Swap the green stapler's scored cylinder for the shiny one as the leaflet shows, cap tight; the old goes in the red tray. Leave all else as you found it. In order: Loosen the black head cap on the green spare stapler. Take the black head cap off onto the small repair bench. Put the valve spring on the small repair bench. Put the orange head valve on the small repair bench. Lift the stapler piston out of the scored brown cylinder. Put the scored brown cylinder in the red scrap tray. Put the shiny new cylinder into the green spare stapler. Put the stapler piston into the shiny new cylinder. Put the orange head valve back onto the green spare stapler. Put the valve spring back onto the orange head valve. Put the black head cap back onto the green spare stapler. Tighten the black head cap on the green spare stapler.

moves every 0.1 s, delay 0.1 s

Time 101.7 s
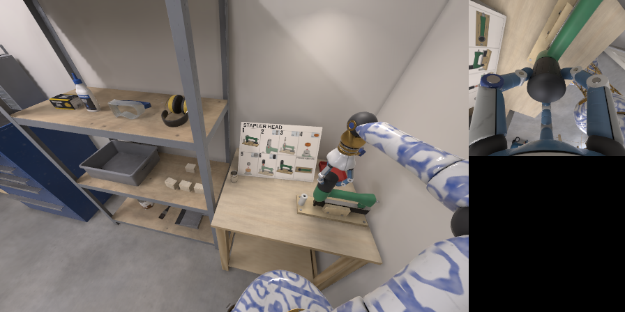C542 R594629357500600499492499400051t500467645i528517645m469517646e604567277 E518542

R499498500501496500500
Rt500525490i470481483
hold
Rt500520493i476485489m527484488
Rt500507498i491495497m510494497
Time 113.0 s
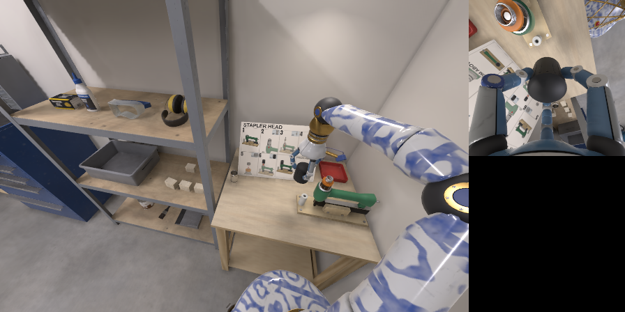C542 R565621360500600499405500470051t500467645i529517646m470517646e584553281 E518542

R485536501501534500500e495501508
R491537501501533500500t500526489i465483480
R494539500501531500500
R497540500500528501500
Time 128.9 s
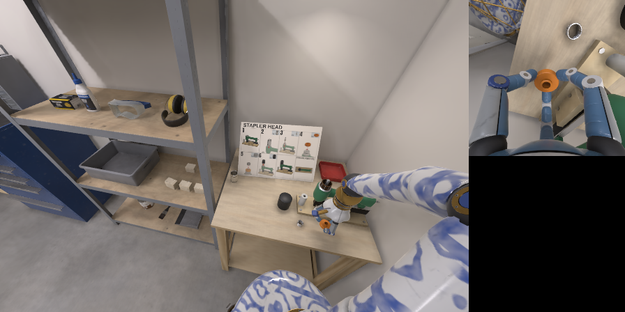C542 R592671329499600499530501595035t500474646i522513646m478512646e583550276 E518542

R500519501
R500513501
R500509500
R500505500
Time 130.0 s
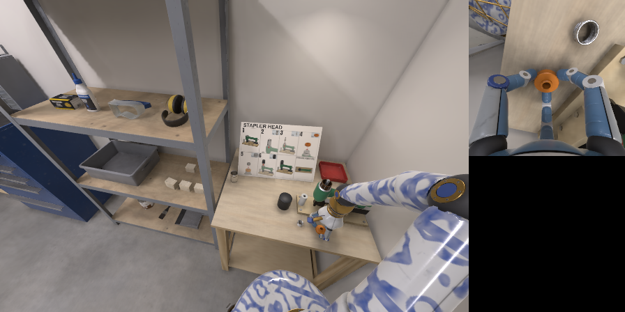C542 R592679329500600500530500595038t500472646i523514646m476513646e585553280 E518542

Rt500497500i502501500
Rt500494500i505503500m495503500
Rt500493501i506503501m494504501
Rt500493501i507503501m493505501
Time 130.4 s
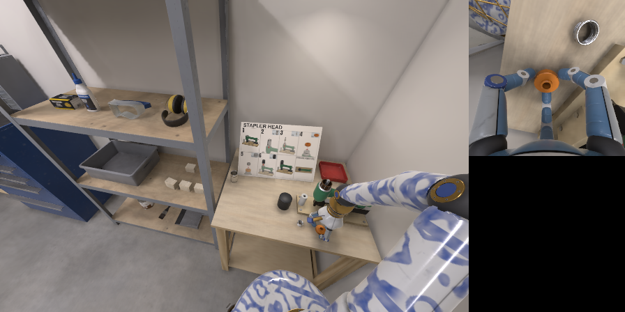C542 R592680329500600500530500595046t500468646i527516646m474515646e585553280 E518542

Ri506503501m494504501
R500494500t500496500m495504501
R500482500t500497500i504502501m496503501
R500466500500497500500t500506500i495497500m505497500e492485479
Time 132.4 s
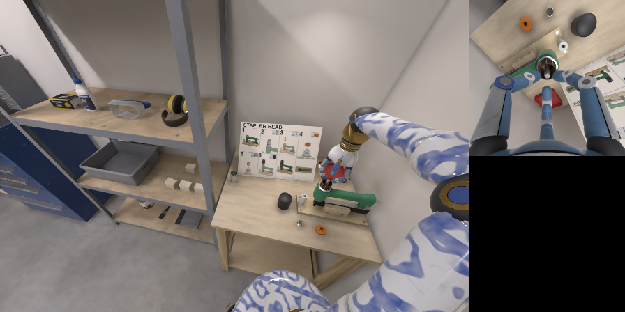C542 R593625357500600500468500595024t500480646i517510646m483510646e582550278 E518542

hold
hold
R500505500
R500511500
R500513500t500504499i496498499m504498499
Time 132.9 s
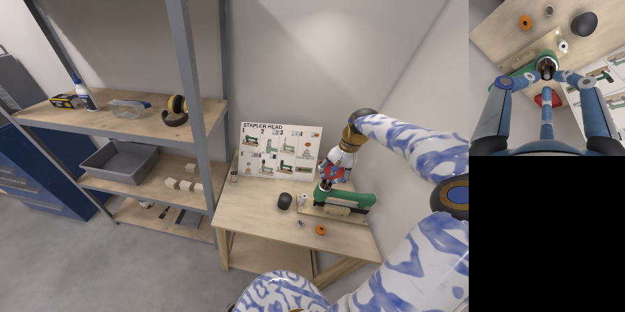C542 R594628357500600500468500595024t500480646i517510646m483510646e583550278 E518542

R500512500t500501500i500500501m501500500
R500507500t500505499i495497498m506497498
Rt500498501i501501501m499501501
hold
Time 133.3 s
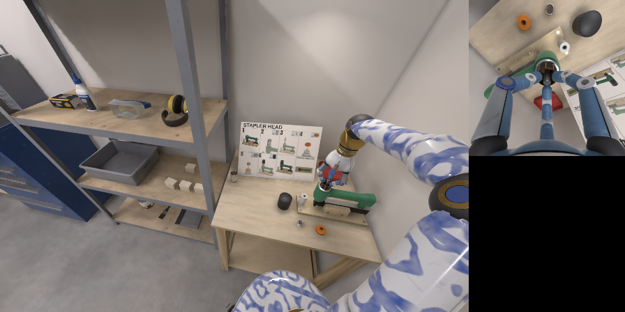C542 R594631357500600500469500595018t500483646i515509646m486508645e583551279 E518542

Rt500503501i498499501m501499501
hold
Ri496497500m504498500
Rt500506500i496497500m504498500
Rt500505500i496497500m504498500
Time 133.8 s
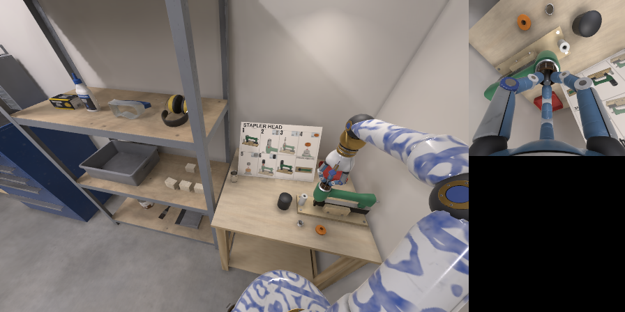C542 R594631357500600500468500595013t500486647i513507647m487508646e583551279 E518542

Rt500505500i496498500m504498500
Rt500503498i496498498m503498498
Rt500510494i488493492m511493493
Rt500516490i481489486m518489487
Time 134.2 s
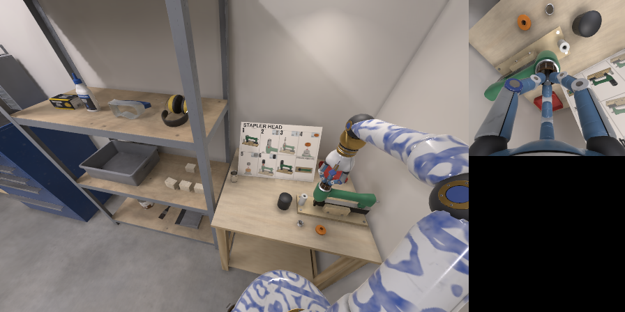C542 R594631357500600500468500595009t500489647i511506647m489507647e583551279 E518542

Rt500517490i479488485m521488486
R500495500i480488486
R500487500
R500478500
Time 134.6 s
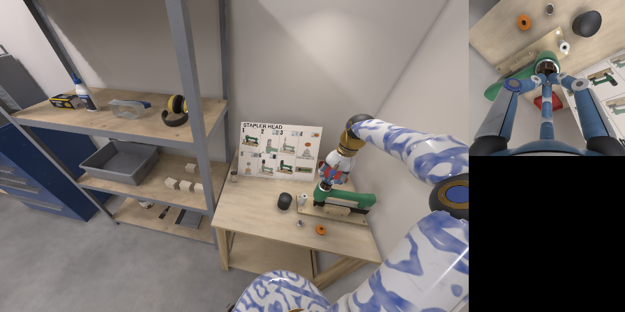C542 R594629357500600500468500595006t500490646i510506646m490506646e583550278 E518542

R500471500
R500467500
R500464500
R500461500
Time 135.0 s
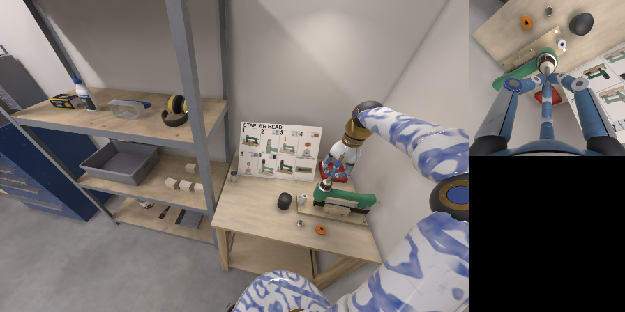C542 R593617357500600500468500595006t500490646i510506646m490506646e580549277 E518542

R500457500
R496461501
R490472502
R481485504e495500505
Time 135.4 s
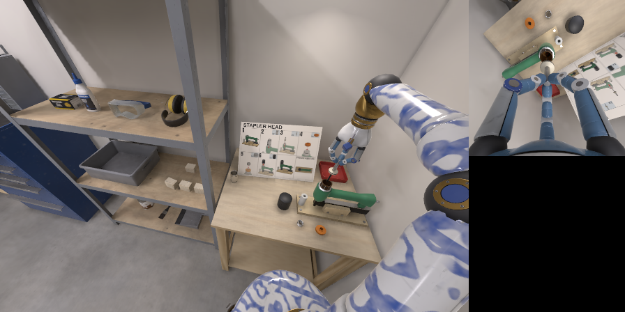C542 R593601357500600501468499595006t500490646i510506646m490506646e578548278 E518542

R470497506e493499504
R469510507e493498503
R478522505e496498501
R489535502e501500499
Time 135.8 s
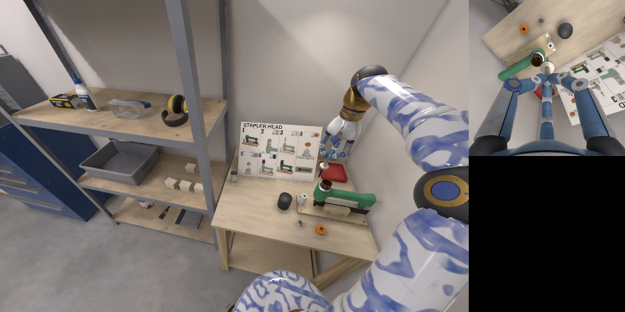C542 R582600359500600500468500595006t500490646i510506646m490506646e575547279 E518542

R496545500e505502499
R499547500e507503501
R500546500
R500538500
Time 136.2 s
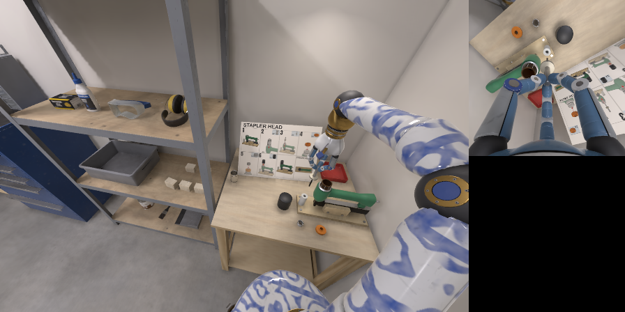C542 R579620360500600500469500595006t500490646i510506646m490506646e577549280 E518542

R500527499
R500515499
R500506500
R500501500
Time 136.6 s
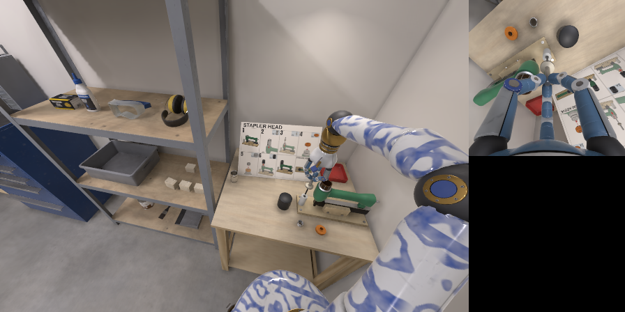C542 R579630360500600500469500595006t500490646i510506646m490506646e578550281 E518542

hold
hold
R501504500
R501510500
R501513500
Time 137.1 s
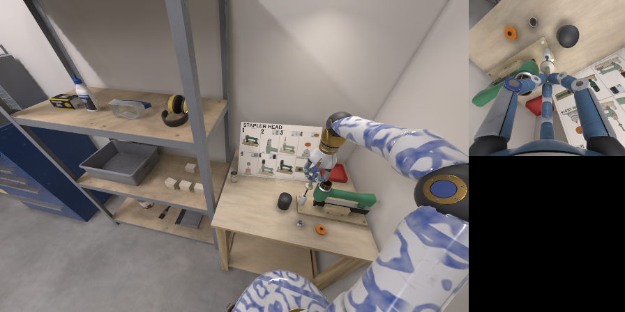C542 R580632360500600500469500595006t500490646i510506646m490506646e579550281 E518542

R500514500
R500518500
R500523500
R500523500
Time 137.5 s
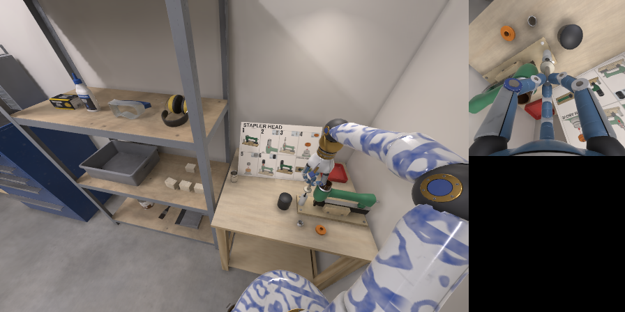C542 R580639360500600500468500595006t500490646i510506646m490506646e580552283 E518542

R500519500
R500514499
R500509500
R500505500
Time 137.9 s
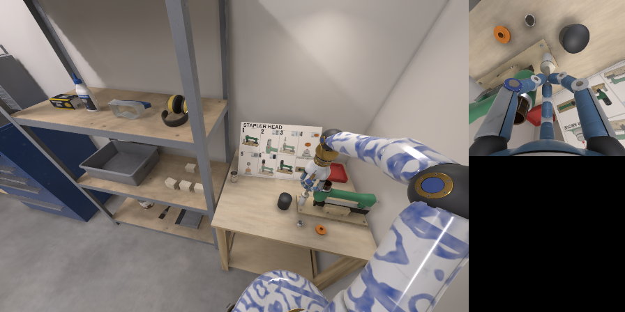C542 R580646360500600500469500595006t500490646i510506646m490506646e581553285 E518542

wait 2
Rt500508496i490494494m511493494
Rt500500501i499500500m501500500
Rt500499500i501500500m499500500
Rt500499500i501501500m499501500
Rt500498499i501501500m498501500
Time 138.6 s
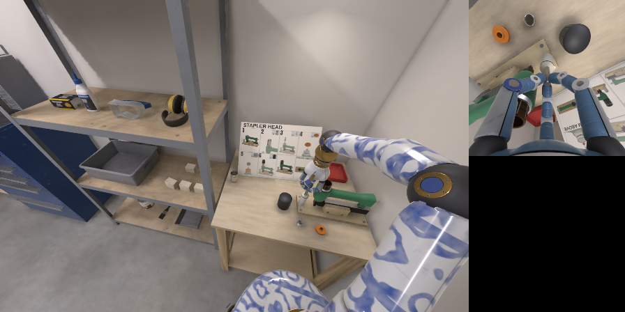C542 R580647360500600500469500595009t500488647i511506646m489507646e581554285 E518542

Rt500498499i502501499
Rt500492500i506504500m494503500
hold
Ri504502501m496502500
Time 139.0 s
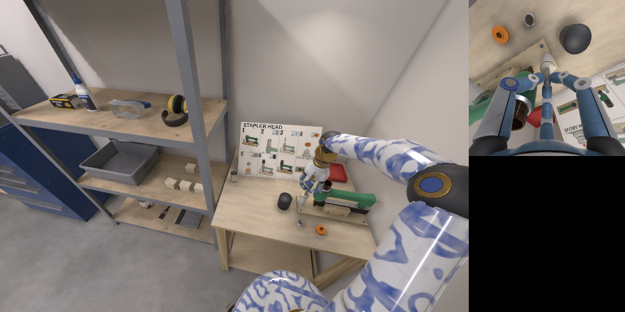C542 R580648360500600500469500595017t500484646i514508646m485509646e581554285 E518542

hold
R500493500
R500481500e499496494
R500468500t500494500i505503500m495503500e497493491
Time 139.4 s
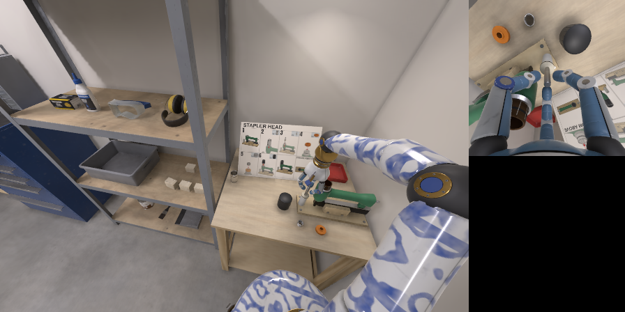C542 R580646360500600500469500595024t500480647i517510647m483510646e581553284 E518542

R500458500t500489500i510506500m490506500
R503460499t500487500i512507500m488507500
R509470498
R519482496
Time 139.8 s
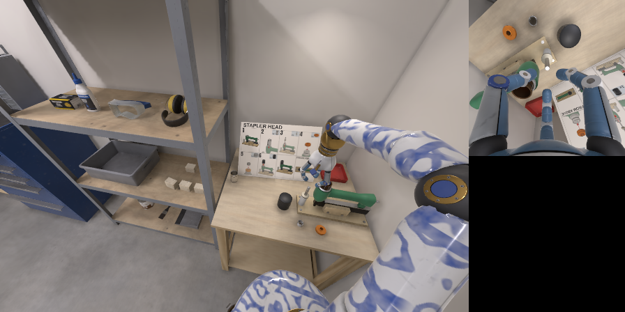C542 R581630360500600501468499595046t500469647i526515647m474515646e579549280 E518542

R530493494
R531502493
R522509495
R511510497
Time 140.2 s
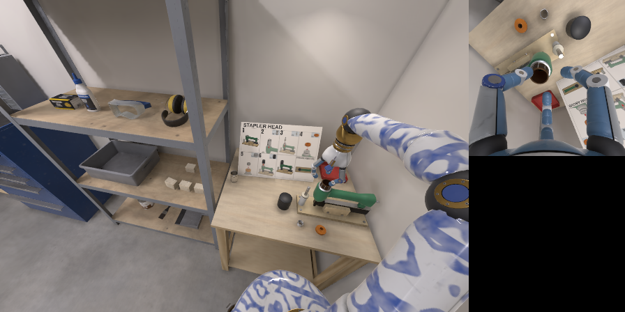C542 R592627358499600500469500595052t500466647i530517647m470517646e582550278 E518542

hold
hold
hold
hold
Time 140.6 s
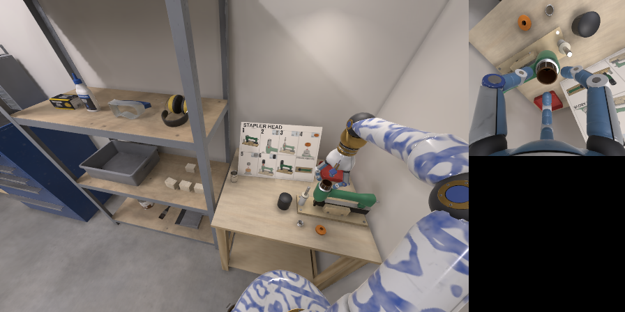C542 R593629357500600500468500595052t500466647i530517647m470517646e583551278 E518542

R500508500
R500515500i499500500
R501517500m501499500
R500514500
R500508500
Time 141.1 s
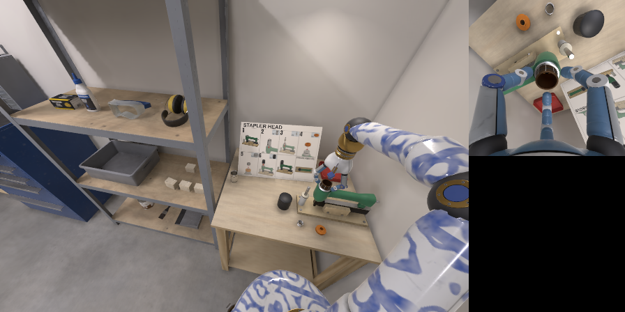C542 R594635357500600500468500595052t500466647i529517647m470517646e584552280 E518542

hold
hold
Rt500503500i498498500m502499500
Rt500508500i493496500m507496500
Rt500512500i490494500m510494500
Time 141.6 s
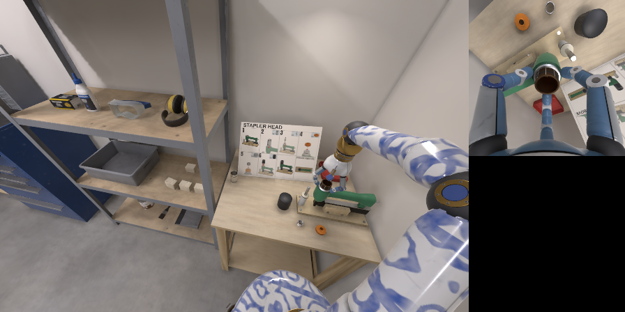C542 R594637357500600500469500595049t500467647i528516647m472516646e584552280 E518542

Rt500501500i498499500m502499500
Rt500506498i491495497m508495497
Rt500512495i484491492m515492493
R500499500t500517493i479488489m520489490
